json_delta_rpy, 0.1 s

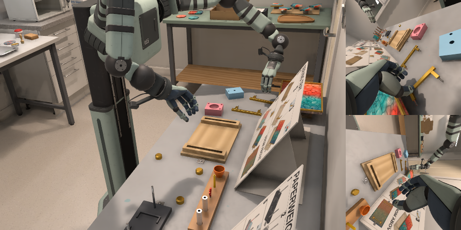R 387 -299 205, 55 0 -83, 0 100 -1, 26, tips 13 20 105, 18 58 105, 3 59 105, -10 59 102. L 542 235 69, -1 0 -100, 18 98 -1, 29, tips 12 -18 105, 18 -60 105, 3 -60 105, -10 -60 102. Base. Camera 711 -1100 700, -37 79 -49, 92 39 -7

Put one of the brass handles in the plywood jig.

{"left": {"position": {"x": -1.0, "y": -0.4, "z": -15.1}, "grip": 0.37}}
